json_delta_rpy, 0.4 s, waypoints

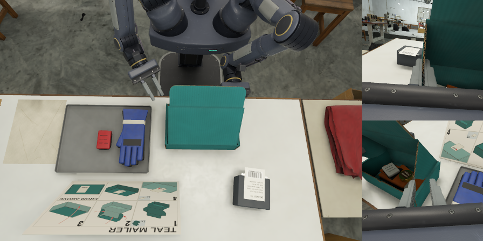R 458 -180 962, 77 49 -41, 53 -85 0, 26. L 513 126 935, 100 4 3, 4 -100 3, 2. Base. Camera 809 -113 1741, -31 3 -95, 0 100 3

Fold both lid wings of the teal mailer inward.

{"right": {"position": {"x": -3.6, "y": 1.0, "z": 15.5}, "rotation": {"roll": -1.5, "pitch": -0.1, "yaw": 2.0}, "grip": 0.55}, "left": {"position": {"x": 1.2, "y": -1.9, "z": -3.8}, "rotation": {"roll": 0.4, "pitch": 1.0, "yaw": -0.1}, "grip": 0.00}, "base": {"forward": -0.1, "left": 0.2, "turn_left": 0.0}}
